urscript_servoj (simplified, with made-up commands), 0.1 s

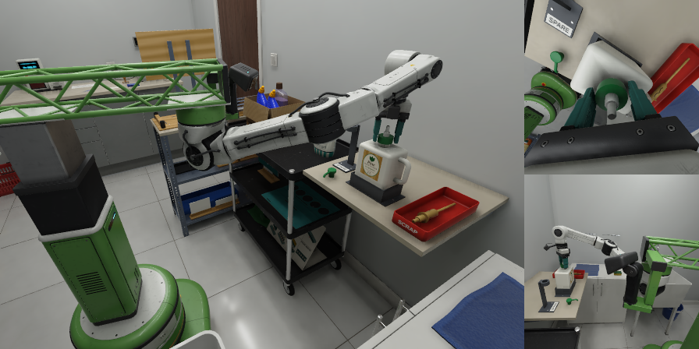R joints 42 110 -84 57 -76 105 -41, 906 -84 204, 0 0 -100, 85 -53 0, 53. Torso joints 306. Base. Camera 327 -780 553, 19 84 -51, 97 -24 -3
servoj([0.7343, 1.9121, -1.4733, 0.9918, -1.3318, 1.8366, -0.7082])
rq_move(111)
set_torso([0.306])
set_base([0.000, 0.000, 0.0000])

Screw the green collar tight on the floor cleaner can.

servoj([0.7327, 1.8999, -1.4509, 0.9924, -1.3549, 1.8476, -1.1933])
set_base([0.000, 0.000, 0.0001])
